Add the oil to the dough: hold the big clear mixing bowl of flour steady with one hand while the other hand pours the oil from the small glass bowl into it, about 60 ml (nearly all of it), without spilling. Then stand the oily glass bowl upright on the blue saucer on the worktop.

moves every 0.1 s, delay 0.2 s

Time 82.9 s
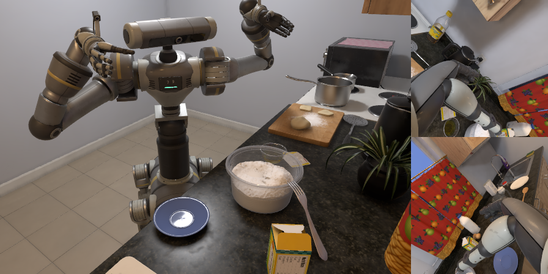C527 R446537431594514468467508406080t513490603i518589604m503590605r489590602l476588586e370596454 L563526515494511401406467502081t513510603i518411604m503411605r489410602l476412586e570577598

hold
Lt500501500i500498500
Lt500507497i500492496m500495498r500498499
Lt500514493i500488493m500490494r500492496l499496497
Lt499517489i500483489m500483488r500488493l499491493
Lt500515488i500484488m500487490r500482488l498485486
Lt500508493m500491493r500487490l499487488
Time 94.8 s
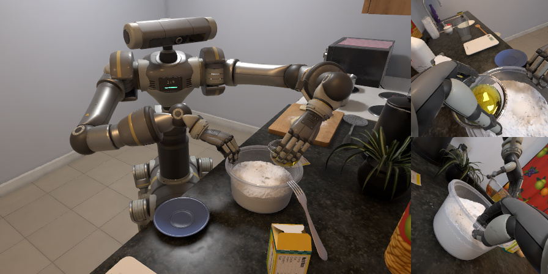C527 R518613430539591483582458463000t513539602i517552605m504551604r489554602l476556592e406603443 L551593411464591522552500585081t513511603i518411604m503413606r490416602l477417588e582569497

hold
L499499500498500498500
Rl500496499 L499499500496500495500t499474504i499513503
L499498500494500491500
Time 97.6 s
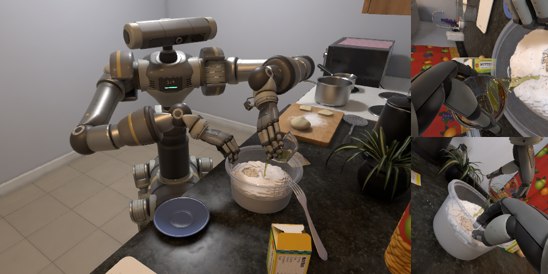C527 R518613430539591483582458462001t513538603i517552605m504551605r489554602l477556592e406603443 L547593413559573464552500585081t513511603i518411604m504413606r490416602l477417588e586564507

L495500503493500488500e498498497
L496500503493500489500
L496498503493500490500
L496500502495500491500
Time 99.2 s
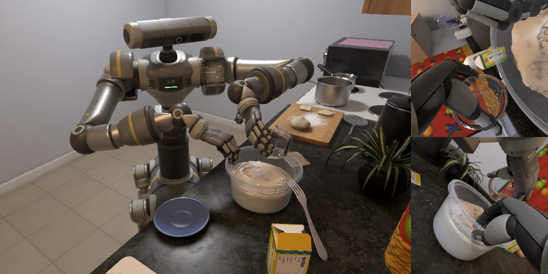C527 R518613430539591483582458463001t513538603i517552605m504550605r489553602l476555591e405603444 L545592415576546454552500585081t512511603i518411604m503413606r490416602l477417588e585565504

hold
hold
hold
hold
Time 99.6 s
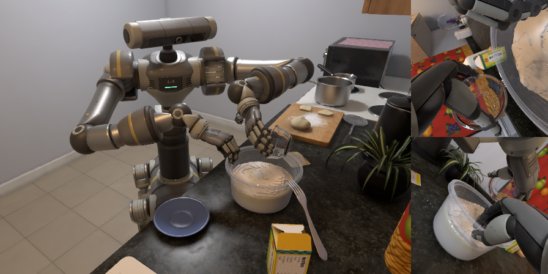C527 R518613430539591483583458463001t513538603i517552605m504550605r489553602l476555591e405603444 L545592415576546454552500585081t512511603i518411604m503413606r490416602l477417588e585565504

Lt499475504
hold
hold
hold
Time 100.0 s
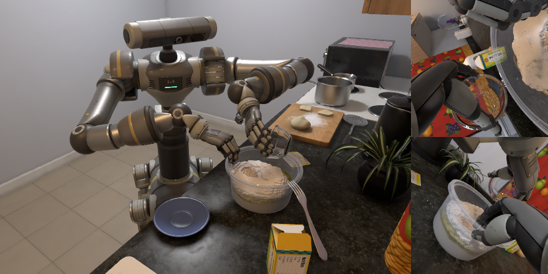C527 R518613430539591483583458463001t513538603i517552605m504550605r489553602l476555591e405603444 L545592415576546454552500585081t512511603i518411604m503413606r490416602l477417588e585565504

Rl501497500
hold
hold
hold
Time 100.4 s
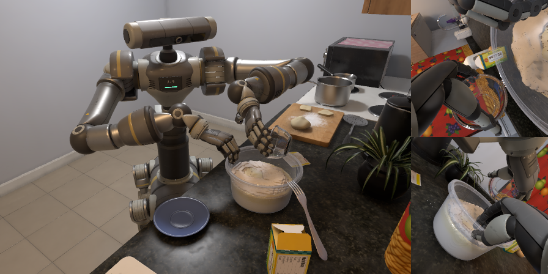C527 R518613430539591483583458463001t513538603i517552605m504550605r489553602l477555592e405603444 L545592415576546454552500585081t512511603i518411604m503413606r490416602l477417588e585565504

hold
hold
hold
hold
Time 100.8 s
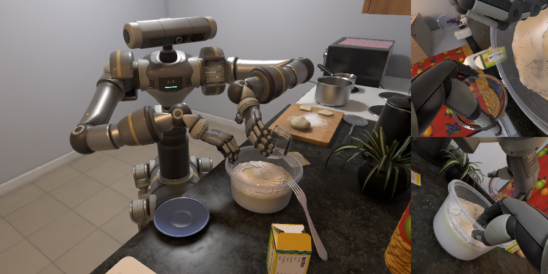C527 R518613430539591483583458463001t513538603i517552605m504550605r489553602l477555592e405603444 L545592415576546454552500585081t512511603i518411604m503413606r490416602l477417588e585565504

hold
Rt501514494i500489497r500497499 L501500500501500504500t500475504r501505501
Rt500506498i500496499m500499500r500499500l500499500 L503500499504500507500
Rt500499500i499500500m500501500r500501500l500501500 L504500498507500510500
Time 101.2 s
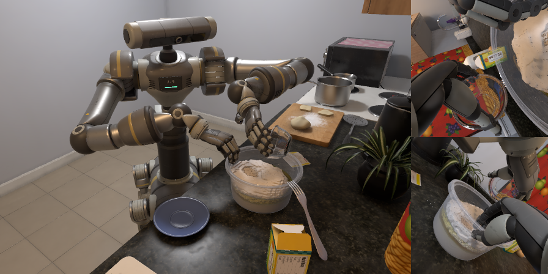C527 R518613430539591483583458463001t513538603i518552605m504550605r489553602l477555592e405603444 L545592415575548454552500585081t512511603i518411604m503413606r490416602l477417588e585565504

Ri500501500 L504499497508500513500
Rl500501500 L505499496508500515500
Rt500500499i500501500m500501500r500501500l500501500 L506499496509500516500
Rt500498500i500502500m500502500r500502500l500502500 L505498497510500516500
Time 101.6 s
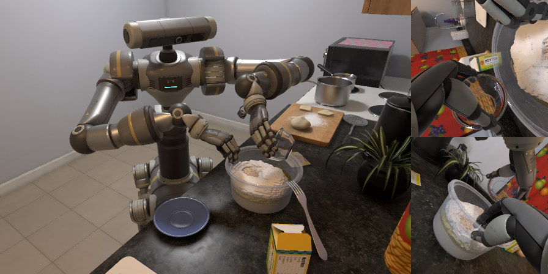C527 R518612430538591483582458462005t513535604i518554606m504552605r489555602l477557592e405603444 L547593414565565461552500585081t513511603i518411604m503413606r490416603l477417588e586565506

Rt500492500i500506499m500506500r500506500l500505500 L505497497510500516500
Rt500484501i500509500m500509500r500509500l500508500 L505497497510500516500
R500498500t500483501i500511500m500511500r500511500l500510500 L506498497510500516500e500496501
R500492500t500484500i500512500m500512500r500511500l500511500 L504498496509500516500t498476504e499496499
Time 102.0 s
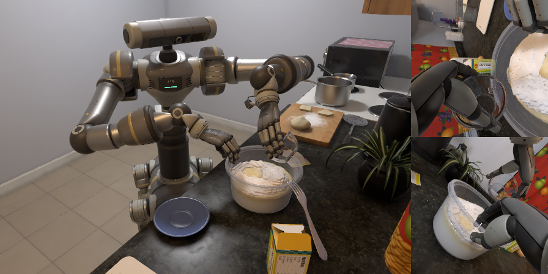C527 R518612430538591483582458462017t513528604i518559605m504557605r489561602l477562592e405603444 L548593413546584472552500585081t513511603i518411604m503413606r490416603l477417588e586564507

R499484500t500489500i500508500l500506500 L502497496509499516500
R496473499i500504500m500504500r500503500 L493497495509497515500
R491468497i500499500m499500500r501500500l500499500 L485496493509494515500
R475472491502502498500i500498500m500499500r501498500l500499500 L480495491508493515500
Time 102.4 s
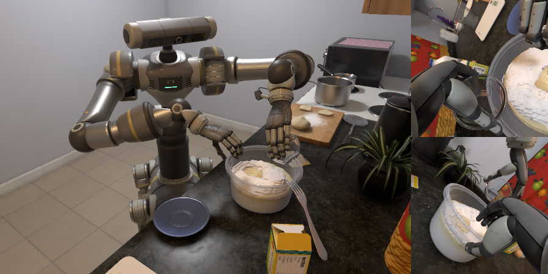C527 R517606429538591483582458462044t513512604i518570605m504569605r489571602l477571592e405599442 L548592411525596485550500586081t513511603i518411604m503413606r490416603l477417588e585563505

R459480487504504495500i500497500r500497500 L479495491507493515500
R450487484506505493500e452505512 L479496491507492515500
R449491483507506491500i500499500e451508517 L479497492507492515500
R449493483507507491500 L479497492506492516500
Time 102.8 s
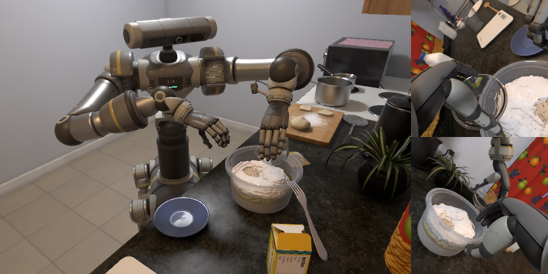C527 R499596423544588486576454454044t513511604i518568605m504568605r489568602l477570592e391596444 L537590408500600500539500592081t513511603i518411604m503413606r490416603l477417588e582562498

R449492483508507491500 L477496492505491516500
R449492484508507491500 L475497492505491515500t497476504r502505501e492499489
R448493483508507491500 L474499491505490515500e493499490
R448493483508507490500 L471499491504489515500e493501490
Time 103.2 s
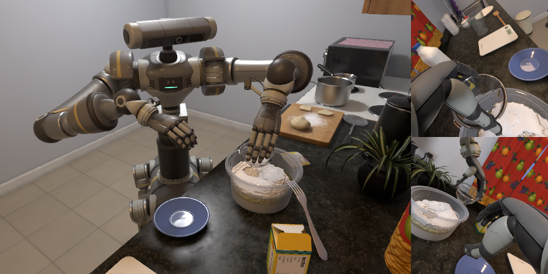C527 R480593417554584490566451443044t513511604i518567605m504568605r489568602l477570592e371596454 L527589405480598506528500596081t512511603i518411604m503413606r490416603l477417588e578563493

R449493483508508491500 L467500491502488514500e492502489
R452493484507507491500 L459499491501487510500e489496487
R455494486506506492500 L453501492500485506500
R463496487505505493500 L450506490500484503500t500475504r501505501
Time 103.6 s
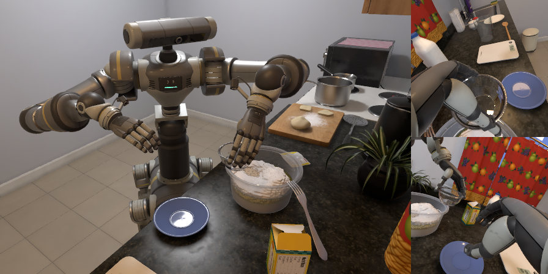C527 R459589410564576493552450431044t513511604i518567605m504568605r489568602l477570592e354594466 L512589401460592504510500599081t511511603i518412604m503414606r490416603l477417588e574562488

R473496490504504495500 L450512489500484501500
R486497495 L455521488500483500500
R495500499501501499500 L461530487500483500500e469501474
L471537488500485500500e472507478
